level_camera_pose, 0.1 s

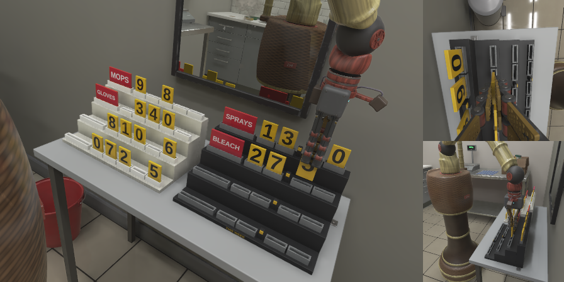R 286 330 574, 0 100 1, -51 1 -86, 5. Base. Camera 1272, 7 49 87, 99 -13 0
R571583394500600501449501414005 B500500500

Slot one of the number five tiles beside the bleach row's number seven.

R571583393500600501449501414000
